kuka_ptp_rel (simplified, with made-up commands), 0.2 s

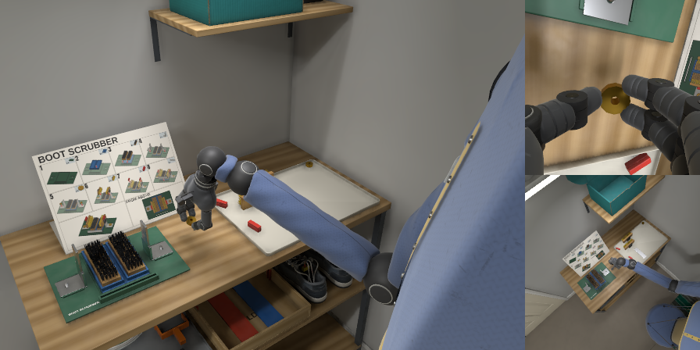R joints 17 4 -2 98 -15 -91 31, 860 -254 89, 40 -7 -91, 88 -23 41, 17, tips 0 -21 176, 15 18 178, -15 19 177. Torso joints 926. Base. Camera 83 538 901, 48 -71 -52, -83 -56 1

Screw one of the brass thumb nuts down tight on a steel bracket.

PTP_REL {A1 5.31, A2 -3.22, A3 0.07, A4 -7.20, A5 0.71, A6 -6.48, A7 -0.49}
GRIP(1.9)
